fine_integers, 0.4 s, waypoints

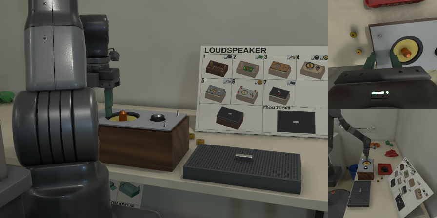R 467 158 116, 0 0 -100, -1 -100 0, 42. Base. Camera -392 -328 381, 91 32 -26, 32 -95 -1
46743,15795,11566,-31396,96,17,4225,0,0,0

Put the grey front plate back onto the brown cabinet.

46725,15781,11433,-31409,97,29,5525,7,8,4
